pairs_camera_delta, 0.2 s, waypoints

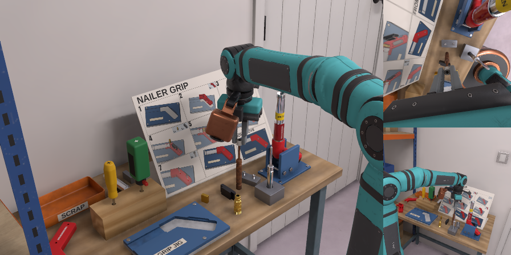R 130 31 1337, 4 87 49, 94 13 -31, 15. Base. Camera 1615, -4 -87 -49

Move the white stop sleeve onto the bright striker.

position x=+48 y=-39 z=-57 rotation rx=+0.9 ry=+18.5 rz=+10.3 grip=-3 | base forward=+0 left=+0 turn_left=-0.1
